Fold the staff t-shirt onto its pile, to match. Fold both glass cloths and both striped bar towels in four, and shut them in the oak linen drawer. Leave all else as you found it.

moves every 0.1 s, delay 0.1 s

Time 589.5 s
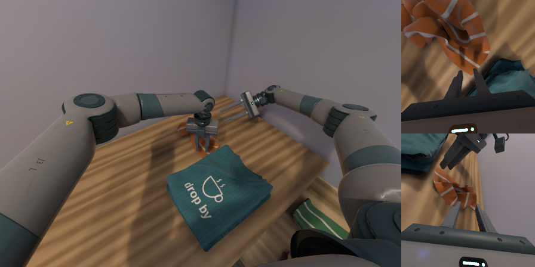C545 R530632414412547495463439570046e613577338 L503649371500600498599500488032e436559323 E482545

R509485489487505496496 L500500497500480501500
R508484488487505496500 L500501496500480501500
R509483487487505496500 L501501496500480500503
R509483486487505496500 L501501496500480500500
R509482486487506496496e511483495 L501500496500481500500
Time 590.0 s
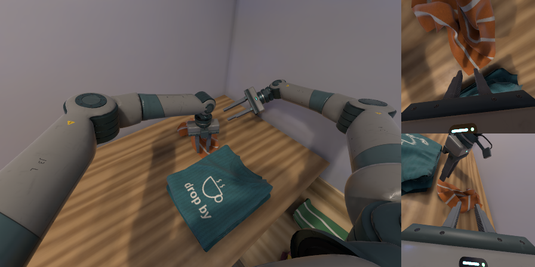C545 R534626409414550492467456583042e619571336 L503650370500600498598500520035e436560323 E482545

R509483485487506495500 L501501496500481500500
R510483484487505495500 L501501496500481500500
R510483481486505495500 L501502496500483500500
R510483479484506495497 L501503497500486501500e505501499
R509484476484507495500 L500504497500488501500
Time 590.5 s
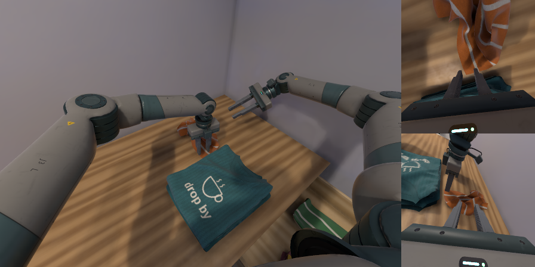C545 R539618402417554489473478594035e625563332 L504651369500600498589501545035e437560323 E482545

R508484476485506495500 L500504497501490500500
R505487479488505496500 L500504497501492500500
R503490484491503497500 L500503498500495500500
L499501499500497500500
hold
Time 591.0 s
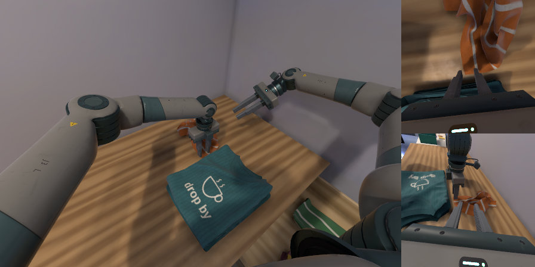C545 R541614395419557485479496598035e630559328 L504653369500600498583501555035e437561323 E482545

hold
R499499498500500500500
hold
L500499498
hold
L500500498
L500502498
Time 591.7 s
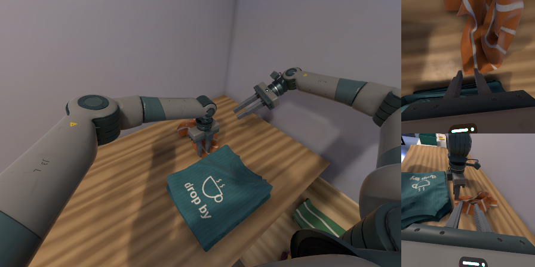C545 R541614395419557485479496598035e630559328 L504653369500600498583501555035e437561323 E482545

L500504498
L500508498
L499511498
L499512498
L499509499
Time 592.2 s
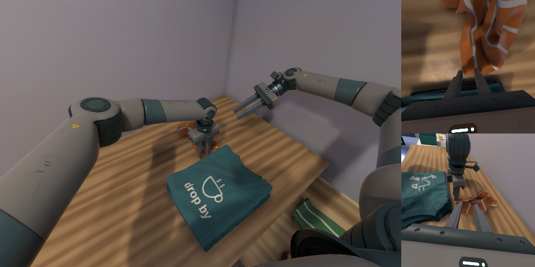C545 R541614395419557485479496598035e630559328 L504657369500600498583501555035e437563323 E482545

L500505499
hold
hold
hold
L499502498500500499495
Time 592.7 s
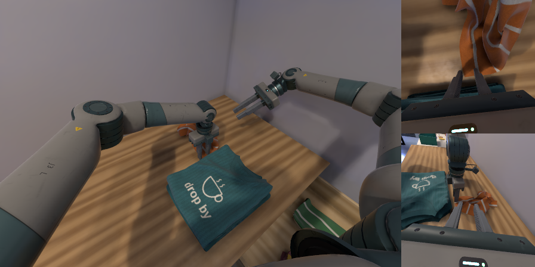C545 R541614395419557485479496598035e630560328 L504658369500600498583501555035e438564323 E482545

L498502497501500499490
L497502497
L495501496500500500495
L495501496
L495501496500500500494
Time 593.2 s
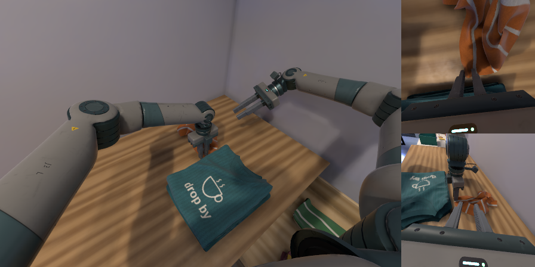C545 R541614395419557485479496598035e630559328 L503658368501600499583499556021e435564323 E482545

L496501496
L496501496500500500495
L496501496
L496501497499500500497
L495501497
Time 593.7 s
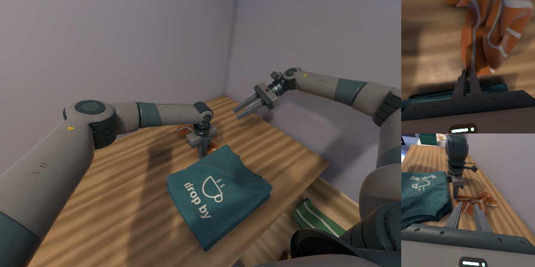C545 R541614395419557485479496598035e630559328 L502658367502600499583499555004e433564323 E482545

L495501496500500500495
L495501496e501497501
L496501496500500501500e502497500
L497500497e503500500
hold
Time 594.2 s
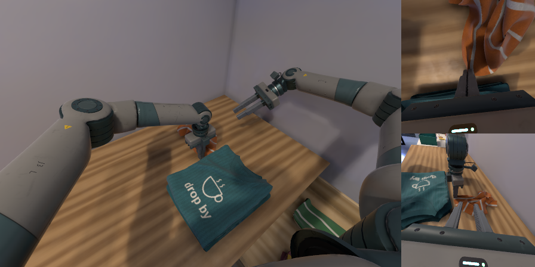C545 R541614395419557485479496598035e630560328 L501658367501600499583499555002e432563323 E482545

hold
hold
L499494499
L499487499
L499475501
L498466502499500501500
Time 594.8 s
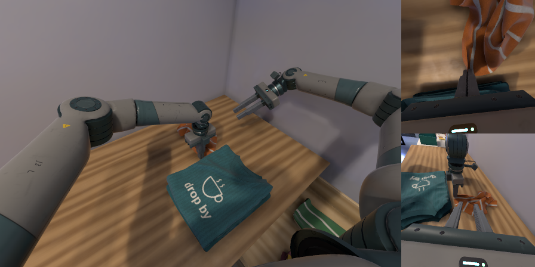C545 R541614395419557485479496598035e630559328 L501655367501600499583500556002e431560323 E482545

L497460503
L496457504e501475501
L494456506501497501500
L491456509503494501500
L488457512504492501500
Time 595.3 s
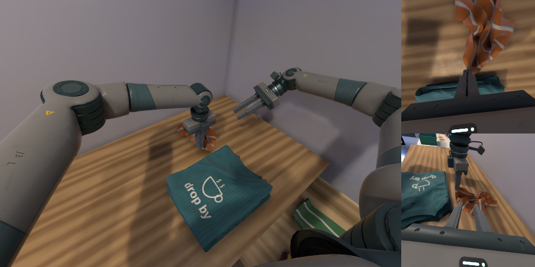C545 R541614395419557485479496598035e630560328 L499637370500600500581500558002e430549323 E482545

L486457514505492500500
L484458515505492500500e493474497
L483459515505492500500
L482459514505491500500
L483460512505491500500
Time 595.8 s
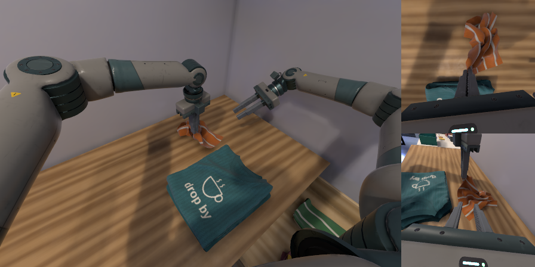C545 R541614395419557485479496598035e630559328 L492618377499600507573496568002e425537321 E482545

L482460509504490500500
L480460507503490499500
L477460504502489498500e485478492
L475460501502489497500e481477490
L472460498502488497500
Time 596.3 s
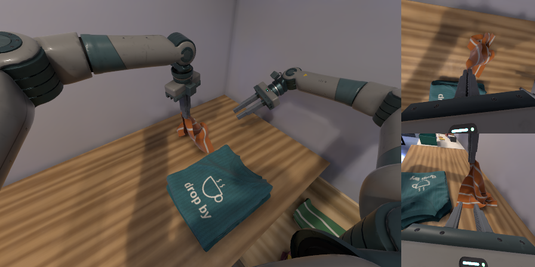C545 R541614395419557485479496598035e630559328 L483601380500599512562491578002e417526318 E482545

R499498498 L470461496501488497500
L468462494501489498500
L467464493501489498500
L467467492502489498500
L466469492502488497500
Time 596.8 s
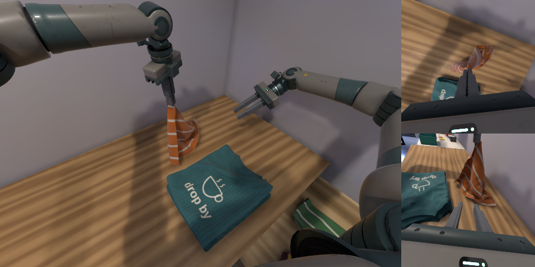C545 R541613395419557485479496598035e630559328 L470584379501599515547487587002e405517311 E482545

L466472491501489497500e474485483
L466474490501489497500
L465475489500489497500
L464476488500489497500
L463477487500489496500
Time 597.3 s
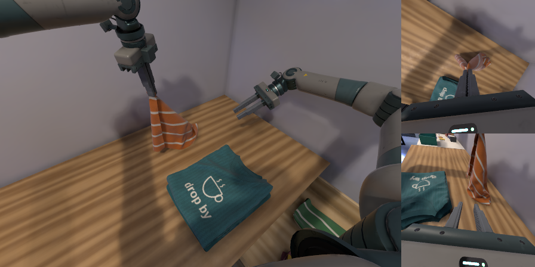C545 R541614395419557485479496598035e630559328 L455573375503599516531483594002e392511303 E482545

L461478485500489496500
L459480484501489496500
L459481483501489497500e471494475
L460483483500490497500e473494475
L463485483500491497500
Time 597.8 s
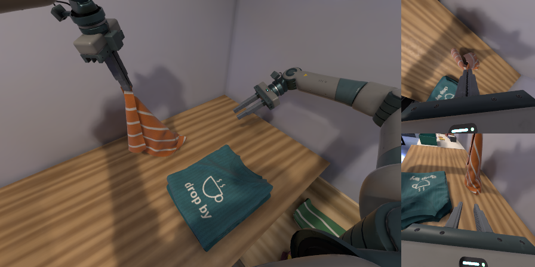C545 R541614395419557485479496598035e630559328 L437565369506598518514481597002e378508292 E482545

L470489486500493498500
L478493489500494499500
L488496493
hold
L498499498
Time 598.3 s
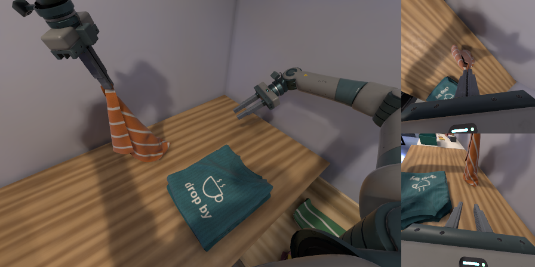C545 R542614395419557485479496598035e630560328 L428562365507598519506481598002e372508286 E482545

hold
hold
hold
hold
hold
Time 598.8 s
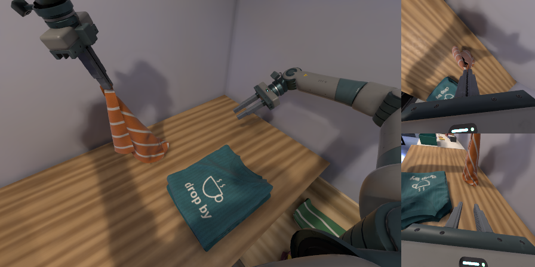C545 R541614395419557485479496598035e630560328 L428562365507598519506481598002e372508286 E482545

R500497499 L500497499
R500493499e497494503 L500493499e501496502
R499487499e497488503 L500488498e501490502
R499481498e497482503 L499482498e500483502
R499476498e497478503 L499477498e501478502
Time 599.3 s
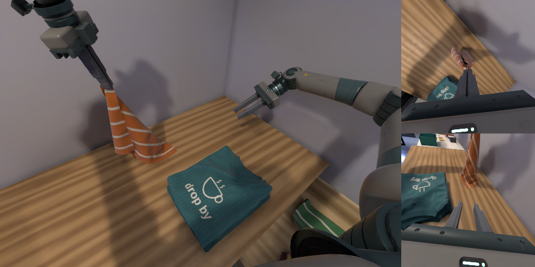C545 R541613395419556485479496598035e630559328 L428562365507598519506481598002e372508286 E482545

R500471498e497474502 L499471498e502475502
R500468499e498473502 L499468498e503474502
R500469498e498475502 L500469498e502475502
R499470498e497475503 L500470499e502474502
R499472498e497474503 L500472499e501474502
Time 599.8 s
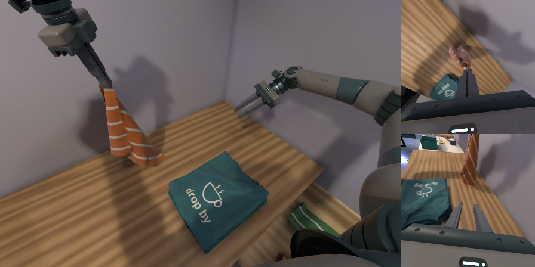C545 R542612395419557485479496598035e631559328 L428560365507598519506481598002e372507286 E482545

R499471499e497473503 L499471499e501474502
R499471499e497473503 L499471498e501474502
R499471499e497474503 L499471498e501474502
R499471498e497474503 L499472498e501474502
R499472498e497474503 L499472498e501474502
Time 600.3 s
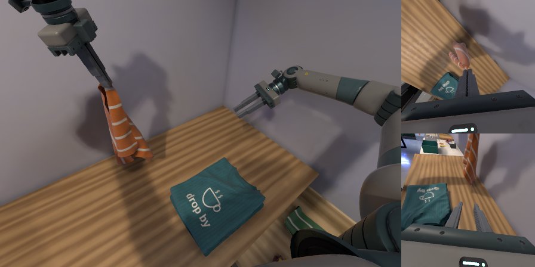C545 R542612395419557485479496598035e630559328 L428560365507598519506481598002e372507286 E482545

R499472498e497474503 L499473498e501474502
R499471499e497473503 L499471498e501474502
R499471499e497473503 L499472498e501474502
R499471499e497473503 L499472498e502474502
R499473498e497475503 L499474498e502476502
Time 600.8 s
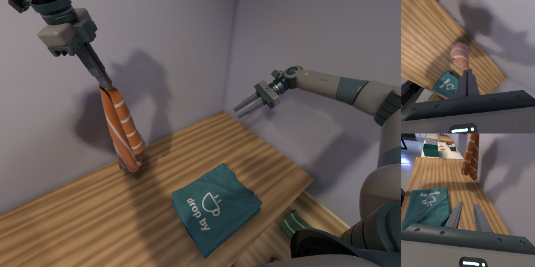C545 R541612395419557485479496598035e630559327 L428560365507598519506481598002e372507286 E482545

R499474498e497477503 L500474499e502477502
R500475498e497477503 L500475499e502478503
R500475498e497477503 L500475498e501478503
R500476498e497477503 L499476498e500478502
R499478498e496478503 L499479498e500478502
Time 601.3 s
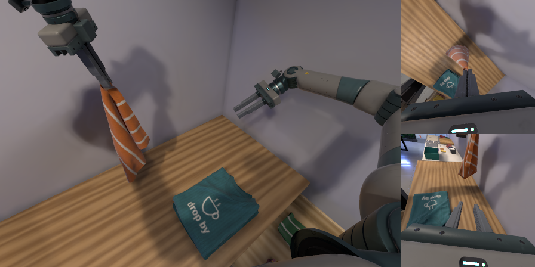C545 R542612394419557485479496598035e630559327 L428560365507598519506481598002e372507286 E482545

R499483498e496481504 L499483498e500482502
R499489499 L499489498e500489502
hold
R499497499
hold
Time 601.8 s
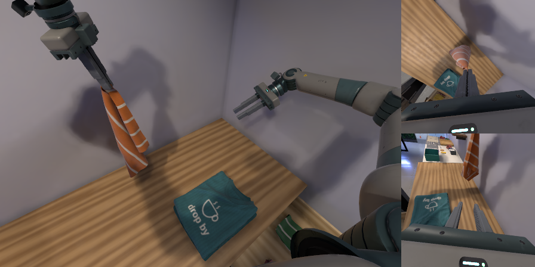C545 R542614395419557485479496598035e630559328 L428562365507598519506481598002e372508286 E482545

hold
hold
hold
hold
hold
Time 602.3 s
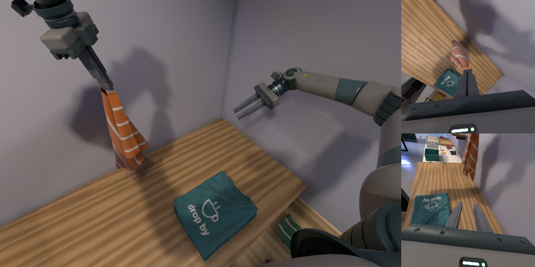C545 R542614395419557485479496598035e630559328 L428562365507598519506481598002e372508286 E482545

hold
hold
hold
hold
hold
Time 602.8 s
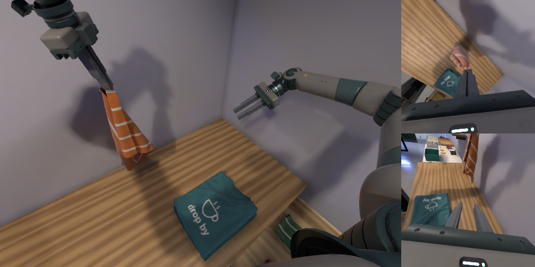C545 R541614395419557485479496598035e630559328 L428562365507598519506481598002e372508286 E482545

hold
hold
hold
hold
hold
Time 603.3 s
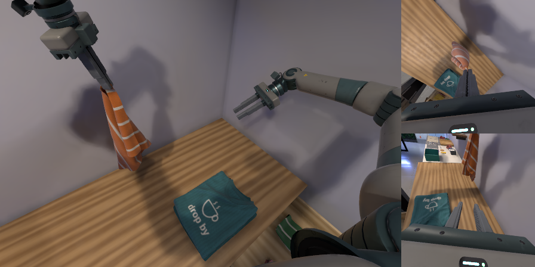C545 R542614395419557485479496598035e630559328 L428562365507598519506481598002e372508286 E482545

hold
hold
hold
hold
hold
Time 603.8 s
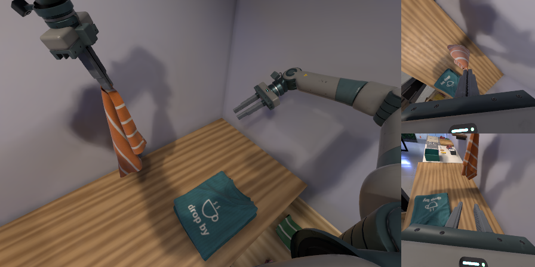C545 R542614395419557485479496598035e630559328 L428562365507598519506481598002e372508286 E482545

hold
hold
hold
hold
hold
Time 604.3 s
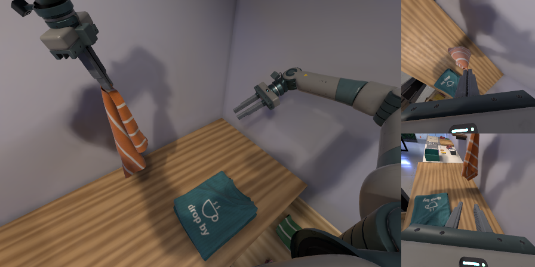C545 R542614395419557485479496598035e630559328 L428562365507598519506481598002e372508286 E482545

hold
hold
hold
hold
hold
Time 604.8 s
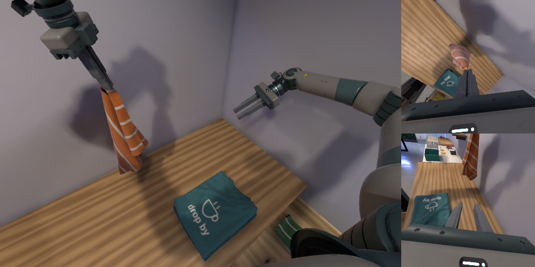C545 R542614395419557485479496598035e630559328 L428562365507598519506481598002e372508286 E482545

hold
hold
hold
hold
hold
